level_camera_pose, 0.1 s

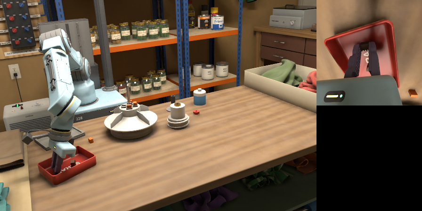R -355 496 803, -26 94 -22, -65 0 76, 16. Base. Camera 521, -2 37 93, 100 6 0
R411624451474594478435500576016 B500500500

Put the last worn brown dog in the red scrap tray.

R411624451474594478435500576032
